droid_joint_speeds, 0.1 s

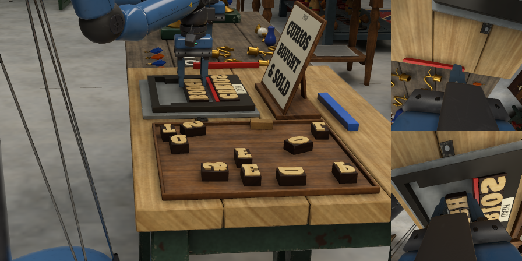R joints -38 14 85 0 -99 -45, 432 58 33, 0 1 -100, 99 -13 0, 49. L joints 5 15 93 0 -108 -102, 520 251 82, 0 0 -100, -99 13 0, 0. Torso joints 739. Base. Camera 38 -1546 536, 23 90 -36, 97 -24 2

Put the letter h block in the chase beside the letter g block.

[0.00, 0.00, 0.00, 0.00, 0.00, 0.00, 0.32, 0.00, 0.00, 0.00, 0.00, 0.00, 0.00, 1.00, 0.000, 0.000, 0.000, 0.00]
